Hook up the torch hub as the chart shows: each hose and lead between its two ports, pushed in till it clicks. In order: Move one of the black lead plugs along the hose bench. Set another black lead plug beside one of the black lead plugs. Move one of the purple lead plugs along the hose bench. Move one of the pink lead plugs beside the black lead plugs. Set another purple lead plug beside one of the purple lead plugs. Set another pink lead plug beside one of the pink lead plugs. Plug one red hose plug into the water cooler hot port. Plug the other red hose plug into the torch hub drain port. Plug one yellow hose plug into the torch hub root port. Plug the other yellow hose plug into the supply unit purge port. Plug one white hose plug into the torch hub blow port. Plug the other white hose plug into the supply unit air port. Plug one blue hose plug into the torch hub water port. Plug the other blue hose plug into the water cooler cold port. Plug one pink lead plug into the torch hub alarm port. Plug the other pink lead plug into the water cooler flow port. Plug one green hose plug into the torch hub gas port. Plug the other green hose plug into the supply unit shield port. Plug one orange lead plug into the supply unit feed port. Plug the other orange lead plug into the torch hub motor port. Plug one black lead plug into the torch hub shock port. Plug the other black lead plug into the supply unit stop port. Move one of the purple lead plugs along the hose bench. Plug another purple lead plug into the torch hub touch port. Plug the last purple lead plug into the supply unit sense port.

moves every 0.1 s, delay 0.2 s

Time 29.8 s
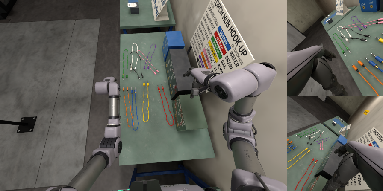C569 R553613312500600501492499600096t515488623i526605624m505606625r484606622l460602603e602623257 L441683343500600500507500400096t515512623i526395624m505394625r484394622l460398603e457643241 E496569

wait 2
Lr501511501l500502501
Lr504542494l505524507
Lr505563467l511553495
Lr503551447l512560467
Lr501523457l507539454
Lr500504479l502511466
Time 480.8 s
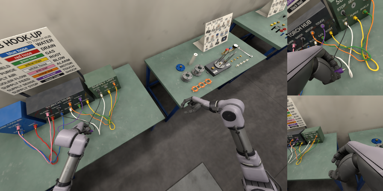C564 R558647303437572471473515595023t515528625i522566625m505566625r489540566l473538559e611630215 L407684280524595482561471426007t515466625i521444626m505443626r488457556l472460551e409644189 E500564

L513494534495477494500
L511495532497477495500i499509497m500507496
L510497531498477496500
L510498529499477496500
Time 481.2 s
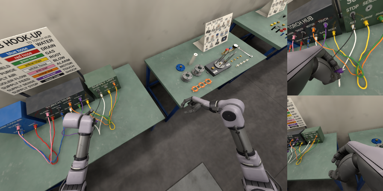C564 R558647303437572471473514595023t515528625i522566625m505566625r489540566l473538559e611630215 L413681295538591486578460452007t515466625i521444626m505444626r488457556l472460551e422650211 E500564

L510499529500477497500
L509499529500476497500
L509500529500476497500
L509501529501476498500
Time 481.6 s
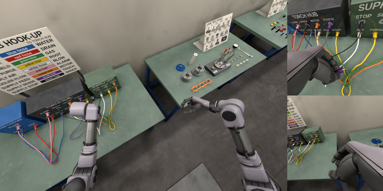C564 R558647303437572471473515595023t515528625i522566625m505566625r489540566l473538559e611630215 L417681308546589500587455481007t515466625i521444626m505443625r488457556l472460551e431650225 E500564

L510502529501477499500
L511502530501476499500
L512503531502476499500
L512504533502478499500
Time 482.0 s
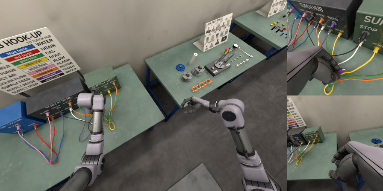C564 R558647303437572471473514595023t515528625i522566625m505566625r489540566l473538559e611630215 L422681323545587519587452515007t515466625i521444626m505443625r488457556l472460551e438647238 E500564

L513505536502479499500
L513504536502482500500
L513505534501485500500
L510504527501490499500
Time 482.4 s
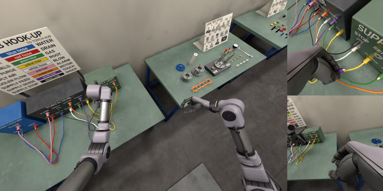C564 R558647303437572471473514595023t515528625i522566625m505566625r489540566l473538559e611630215 L427683338538586533578451538007t515466625i521444626m505443625r488457556l472460551e445641250 E500564

L506502520501495499500
L503501510501498500500
hold
hold
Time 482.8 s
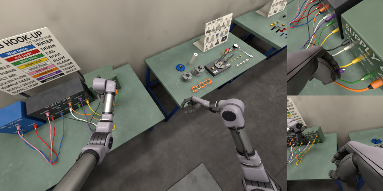C564 R558647303437572471473514595023t515528625i522566625m505566625r489540566l473538559e611630215 L429684346536586537575450543007t515466625i521444626m505443625r488457556l472460551e447636258 E500564

hold
hold
hold
L496500505498498497500
L491500511495495494500
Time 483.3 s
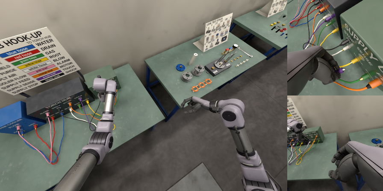C564 R558647303437572471473515595023t515528625i522566625m505566625r489540566l473538559e611630215 L429684346536586537575450543007t515466625i521444626m505443625r488457556l472460551e447636258 E500564

L487498518495494494500
L487498519495495494500
L488499518496496495500
L488499517
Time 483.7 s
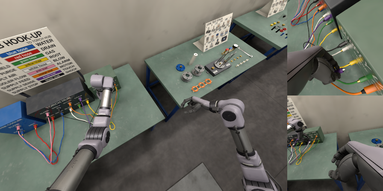C564 R558647303437572471473514595023t515528625i522566625m505566625r489540566l473538559e611630215 L426684351540585535568447551007t515466625i521444626m505443625r488457556l472460551e442628268 E500564

L491500513500499499500
L495500509
L496499507
L497498507
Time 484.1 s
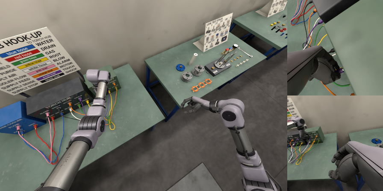C564 R558647303437572471473514595023t515528625i522566625m505566625r489540566l473538559e611630215 L422684357542584533564446554007t515466625i521444626m505443625r488457556l472460551e438619276 E500564

L498499504
hold
hold
L498498504501500501500t503479493i499512496m500509496
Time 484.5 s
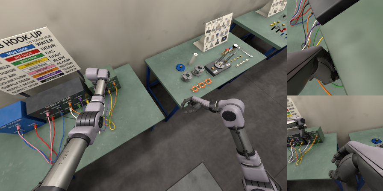C564 R558647303437572471473515595023t515528625i522566625m505566625r489540566l473538559e611630215 L421684359542584533564446554007t515466624i521443626m505443625r488457556l472460551e438616278 E500564

L497497506t504469486i499518493m500514493r500501501l500500501
L497496507t506462481i498521490m500518490
L497496507502500501500i498522490
L497496507m500519490l500500499
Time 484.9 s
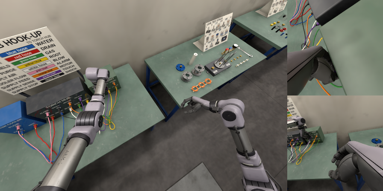C564 R558647303437572471473515595023t515528625i522566625m505566625r489540566l473538559e611630215 L420684359542584533565446554006t514464624i521444626m505443626r488457556l472460551e438615279 E500564

L497495508r500499499
L497494508
L498494508502499501500
hold
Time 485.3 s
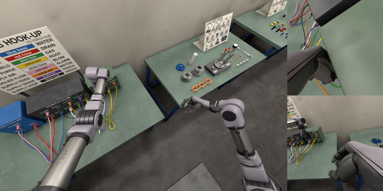C564 R558647303437572471473515595023t515528625i522566625m505566625r489540566l473538559e611630216 L420684360542584534565446554005t513463624i521443626m505443626r488457556l472460551e438613280 E500564

hold
hold
L499499503500500500500t503481492i499512495m500510495
L499501501499501499500t500501500i500501500m500501500
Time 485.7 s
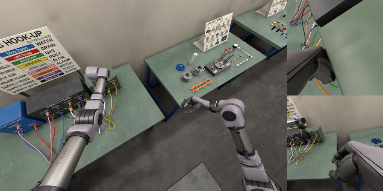C564 R558647303437572471473515595023t515528625i522566625m505566625r489540566l473538559e611630216 L420683360541585534565447554005t514463624i521443626m505443626r488457555l472460551e438613280 E500564

L499501501i500499500m500499500
Li500499500
L499499500t500499500i500499500m500499500
L499497497t500500499i500499500
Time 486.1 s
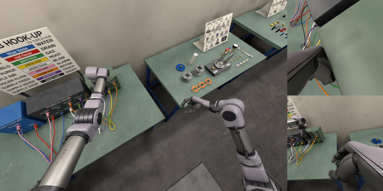C564 R558647303437572471473515595023t515528625i522566625m505566625r489540566l473538559e611630215 L420684360542584533565447554010t513466624i521441627m505441626r488457555l472460551e438612281 E500564

L500491488501502501500t500504499i500495499m500496499r500500501
L501484478501504501500t501507500i501492499m500492499r500502504l500501504
L504482471501510502500m500494499r500501505l500501505
L506481470503516504500t501503501i500497500r500501505l500501505
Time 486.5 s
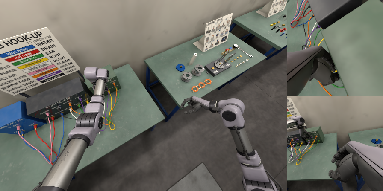C564 R558647303437572471473515595023t515528625i522566625m505566625r489540566l473538559e611630215 L420680356542585533567447552017t514469624i522437626m505437625r488457557l472460551e438622273 E500564

L507483474504521506500r500501505l500501505
L506486479505524506500m500501500r500501505
L504487485506525506500r500501504l500501503
L502488488507525506500
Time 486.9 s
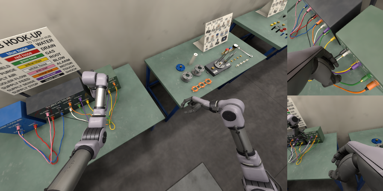C564 R558647303437572471473515595023t515528625i522566625m505566625r489540566l473538559e611630215 L423672344544586525584451523023t515472625i522434626m505434625r489459564l473462558e440634260 E500564

L503489488507525505500r500501501
L504490487507525504500
L504491486508524503500
L504491486508524503500
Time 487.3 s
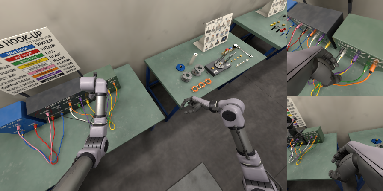C564 R558647303437572471473515595023t515528625i522566625m505566625r489540566l473538559e611630215 L424667338545587518589457486023t515472625i522434626m505435625r489460566l473462559e441641251 E500564

L505491485508524502500
L506491485509524501500
L506492484509524499500
L505492484509523499500
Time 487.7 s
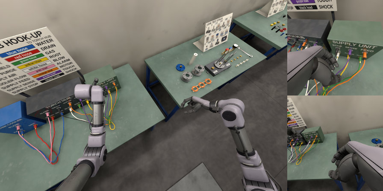C564 R558647303437572471473515595023t515528625i522566625m505566625r489540566l473538559e611630215 L426664333547587513581463455023t515472625i522434626m505435625r489460566l473462559e438646241 E500564

L504491485508523498500
L505491485508523497500
L505491485508523496500
L505491485508523496500
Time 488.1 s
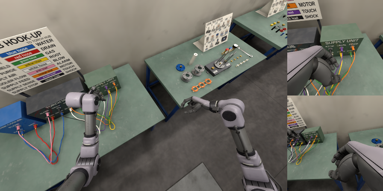C564 R558647303437572471473515595023t515528625i522566625m505566625r489540566l473538559e611630215 L428660326552585506560469426023t515472625i522434626m505435625r489460566l473462559e428648231 E500564

L505491485507523495500
L505491484507523494500
L505491484506523493500
L505490483505523493500
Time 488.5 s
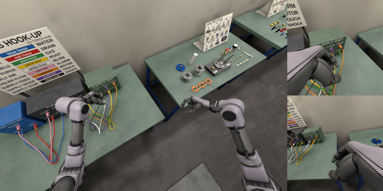C564 R558647303437572471473515595023t515528625i522566625m505566625r489540566l473538559e611630215 L431656318558581495525477406023t515472625i522434626m505435625r489460566l473462559e412646222 E500564

L505489483505521492500
L506489481504521492500
L506489481503519492500
L506489482502518493500
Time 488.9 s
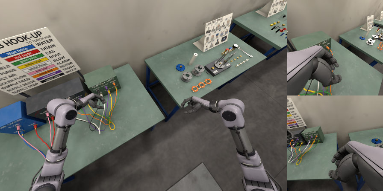C564 R558647303437572471473515595023t515528625i522566625m505566625r489540566l473538559e611630215 L434651309562576481492482402023t515472625i522434626m505435625r489460566l473462559e394637217 E500564

L505491485501513494500
L504493489501508496500
L502496494500504498500
hold
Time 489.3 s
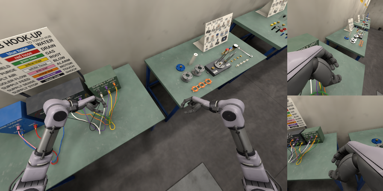C564 R558647303437572471473515595023t515528625i522566625m505566625r489540566l473538559e611630215 L437648304563573473475486404023t515472625i522434626m505435625r489460566l473462559e384630215 E500564

L500500500
hold
hold
hold
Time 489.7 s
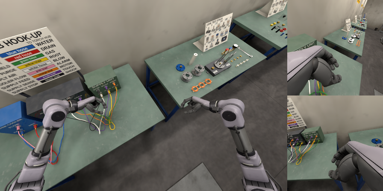C564 R558647303437572471473515595023t515528625i522566625m505566625r489540566l473538559e611630215 L437647303563572472474486405023t515472625i522434626m505435625r489460566l473462559e384630215 E500564

hold
hold
hold
hold
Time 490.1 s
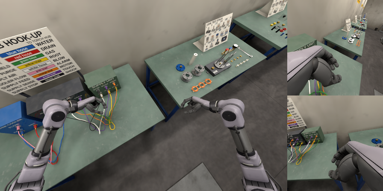C564 R558647303437572471473515595023t515528625i522566625m505566625r489540566l473538559e611630215 L437647303563572472474486405023t515472625i522434626m505435625r489460566l473462559e384630215 E500564

hold
hold
hold
hold
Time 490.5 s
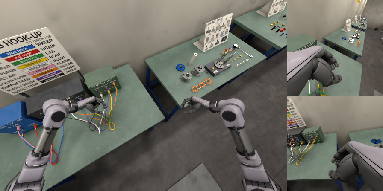C564 R558647303437572471473515595023t515528625i522566625m505566625r489540566l473538559e611630215 L437647303563572472474486405023t515472625i522434626m505435625r489460566l473462559e384630215 E500564

done
